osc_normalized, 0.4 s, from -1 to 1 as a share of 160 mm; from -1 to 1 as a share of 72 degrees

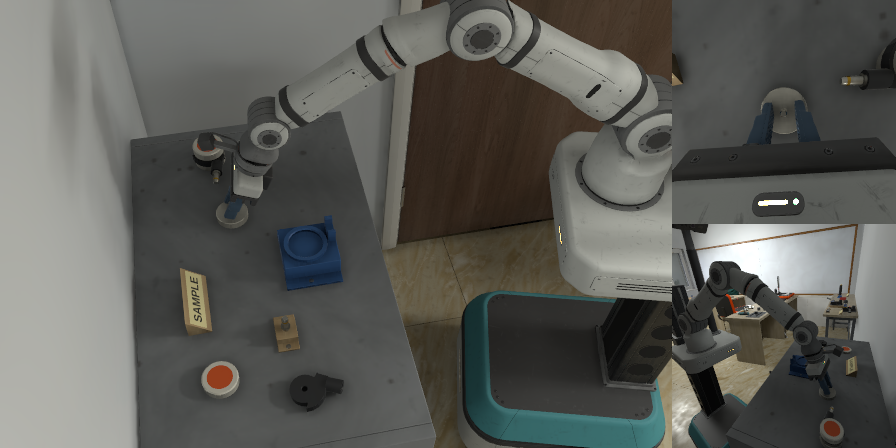R 791 128 32, 38 6 -92, 17 -98 0, 25. Base. Camera 509 1001 1094, 6 -62 -78, -100 -9 0

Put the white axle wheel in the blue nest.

[0.000, 0.000, 0.000, 0.000, 0.000, 0.000, 0.99, 0.000, 0.000, 0.000]
